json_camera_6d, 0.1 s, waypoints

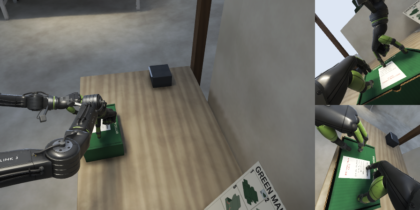R -235 104 1215, -4 85 53, 24 -51 83, 55, tips 15 0 124, 26 99 126, 6 40 64, -10 38 59, -21 38 55. L -317 31 1269, 60 48 63, -76 59 27, 24, tips 15 -27 124, 24 -66 126, 6 -66 125, -10 -40 66, -21 -39 60. Base. Camera 989, 1 -75 -67
{"right": {"position": [-0.235, 0.104, 1.215], "rotation": [-0.970, -0.160, 0.186, 0.242, -0.509, 0.826], "gripper": 0.055, "thumb": [0.015, 0.000, 0.124], "index": [0.026, 0.099, 0.126], "middle": [0.006, 0.040, 0.064], "ring": [-0.010, 0.038, 0.059], "little": [-0.021, 0.038, 0.055]}, "left": {"position": [-0.317, 0.031, 1.269], "rotation": [0.244, 0.644, -0.725, -0.759, 0.593, 0.271], "gripper": 0.024, "thumb": [0.015, -0.027, 0.124], "index": [0.024, -0.066, 0.126], "middle": [0.006, -0.066, 0.125], "ring": [-0.010, -0.040, 0.066], "little": [-0.021, -0.039, 0.060]}, "base": [0.000, 0.000, 0.000]}

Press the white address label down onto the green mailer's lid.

{"right": {"position": [-0.235, 0.110, 1.217], "rotation": [-0.969, -0.158, 0.188, 0.242, -0.489, 0.838], "gripper": 0.056, "thumb": [0.015, -0.001, 0.125], "index": [0.026, 0.099, 0.126], "middle": [0.006, 0.039, 0.064], "ring": [-0.010, 0.038, 0.058], "little": [-0.020, 0.038, 0.056]}, "left": {"position": [-0.300, 0.010, 1.298], "rotation": [0.244, 0.644, -0.725, -0.771, 0.583, 0.258], "gripper": 0.024, "thumb": [0.015, -0.027, 0.124], "index": [0.024, -0.066, 0.126], "middle": [0.006, -0.066, 0.125], "ring": [-0.010, -0.041, 0.066], "little": [-0.021, -0.039, 0.060]}, "base": [-0.001, 0.000, 0.001]}
